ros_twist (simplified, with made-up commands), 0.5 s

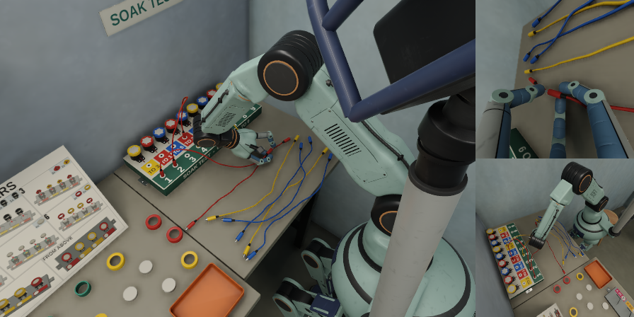R 376 -87 20, -38 -67 -64, 33 55 -77, 23, tips 0 -27 144, 21 4 148, -1 11 143. Base. Camera -1 489 781, 43 -49 -76, -77 -64 -3

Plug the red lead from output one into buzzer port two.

twist: {linear: {x: 0.000, y: 0.002, z: 0.001}, angular: {x: -0.16, y: 0.10, z: 0.00}}
gripper: {position: 0.014}
thumb: {thumb_x: 0.000, thumb_y: 0.001, thumb_z: 0.002}
index: {index_x: -0.016, index_y: 0.002, index_z: -0.003}
middle: {middle_x: -0.014, middle_y: -0.009, middle_z: 0.006}
cmd_vel: {linear: {x: 0.000, y: 0.000}, angular: {z: 0.000}}
